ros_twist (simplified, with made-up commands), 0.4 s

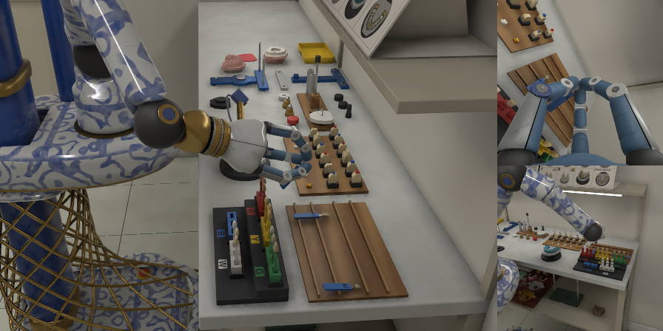R 440 -379 152, 89 21 -40, 38 -83 41, 4, tips 0 -11 147, 6 4 145, -10 6 147. Base. Camera 285 -1126 596, 8 85 -52, 100 -8 0

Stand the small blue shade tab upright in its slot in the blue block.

twist: {linear: {x: -0.124, y: -0.017, z: 0.034}, angular: {x: 0.20, y: -0.68, z: -0.09}}
gripper: {position: 0.000}
thumb: {thumb_x: 0.000, thumb_y: 0.000, thumb_z: 0.000}
index: {index_x: 0.000, index_y: 0.000, index_z: 0.000}
middle: {middle_x: 0.000, middle_y: 0.000, middle_z: 0.000}
cmd_vel: {linear: {x: 0.000, y: 0.000}, angular: {z: 0.000}}
